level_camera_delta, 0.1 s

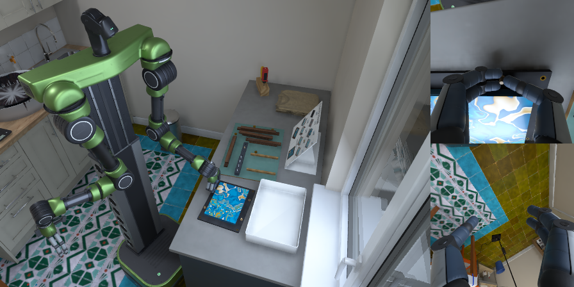R -744 1246 708, 17 94 -30, 75 -32 -58, 84, tips 0 -51 146, 12 50 147, -12 50 147. L -58 1430 1177, -3 100 -5, 50 5 86, 2, tips 0 10 129, 12 -9 131, -12 -9 131. Base. Camera 1443, -2 67 74, 100 3 0

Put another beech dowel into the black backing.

R500500500500500500501t500500500i500500500m500500500 L500500500500500500506t500504500i500496500m500496500 B500500500
